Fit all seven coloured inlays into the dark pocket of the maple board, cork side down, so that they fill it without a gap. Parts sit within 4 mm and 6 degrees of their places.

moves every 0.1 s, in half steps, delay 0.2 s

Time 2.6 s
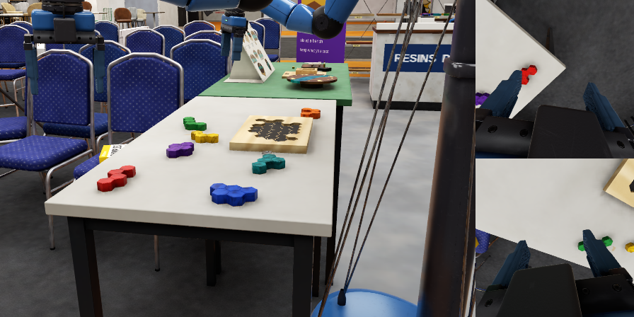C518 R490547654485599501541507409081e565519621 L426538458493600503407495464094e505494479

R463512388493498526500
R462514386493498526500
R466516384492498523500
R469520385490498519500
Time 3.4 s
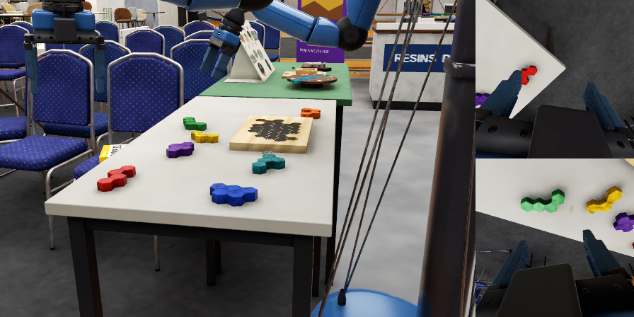C518 R475555605455589489541510409081e578525605 L426537458493600503407495464094e505494479

R476564404489496505500
R478574418490496502500
R485576441491496499500
R492570464491498499500
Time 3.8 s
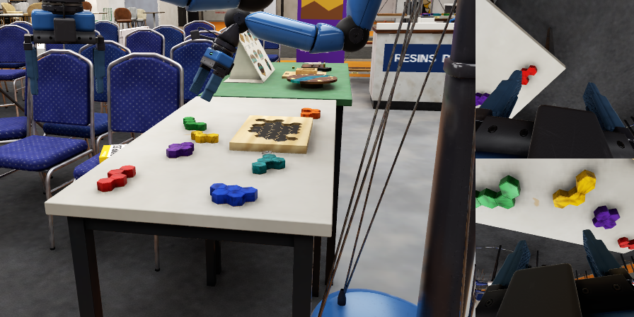C518 R470567586453586482543505410081e578525602 L426538458493600503407495464094e505494479

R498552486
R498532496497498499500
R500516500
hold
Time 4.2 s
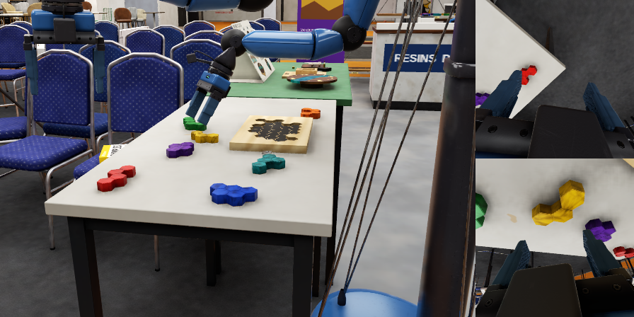C518 R468580579453586478544500410081e575524600 L426538458493600503407495464094e505494479

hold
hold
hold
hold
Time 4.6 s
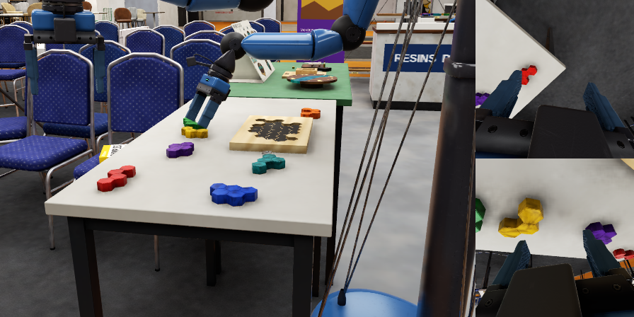C518 R468581579454586477545500410081e575524600 L426538458493600503407495464094e505494479

hold
R500486500
R497474503
R488474518498498501500
